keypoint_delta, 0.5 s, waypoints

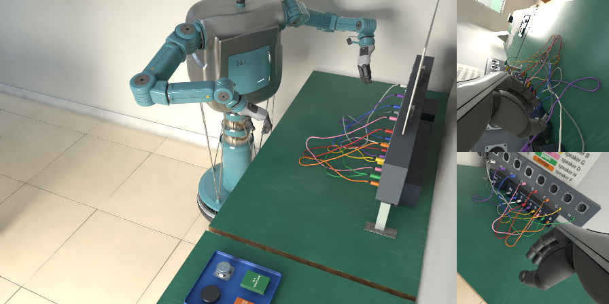R 72 911 1293, 7 97 24, 97 0 -26, 24, tips 15 27 124, 21 67 125, 4 66 125. L 556 907 1624, 34 93 -16, 43 0 90, 25, tips 15 -27 124, 21 -67 126, 4 -66 125. Base. Camera 1114, -3 62 79, 100 4 0

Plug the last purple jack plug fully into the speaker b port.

R500500500496500501504500499t500500500i500500500 L496503503496502508492503500t500501500i500500500m500500500 B500500500
